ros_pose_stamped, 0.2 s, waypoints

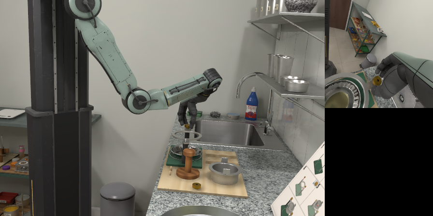R 129 512 1053, -1 0 -100, -99 16 1, 38, tips 20 27 149, 31 85 150, 8 84 150, -13 48 80. Base. Camera 1224 -584 1466, -74 63 -22, 64 77 5
pose: {position: {x: 0.1293, y: 0.5119, z: 1.0529}, orientation: {x: 0.649, y: -0.761, z: -0.004, w: 0.003}}
gripper: {position: 0.0382}
thumb: {thumb_x: 0.0196, thumb_y: 0.0273, thumb_z: 0.1486}
index: {index_x: 0.0309, index_y: 0.0847, index_z: 0.1502}
middle: {middle_x: 0.0082, middle_y: 0.0845, middle_z: 0.1496}
ring: {ring_x: -0.0134, ring_y: 0.0483, ring_z: 0.0797}
base: {forward: 0.0000, left: 0.0000, turn_left: 0.000}

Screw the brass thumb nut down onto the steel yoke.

pose: {position: {x: 0.1286, y: 0.5119, z: 1.0523}, orientation: {x: 0.649, y: -0.761, z: -0.002, w: 0.004}}
gripper: {position: 0.0358}
thumb: {thumb_x: 0.0196, thumb_y: 0.0293, thumb_z: 0.1486}
index: {index_x: 0.0309, index_y: 0.0817, index_z: 0.1502}
middle: {middle_x: 0.0082, middle_y: 0.0835, middle_z: 0.1496}
ring: {ring_x: -0.0134, ring_y: 0.0483, ring_z: 0.0798}
base: {forward: 0.0009, left: 0.0000, turn_left: -0.001}
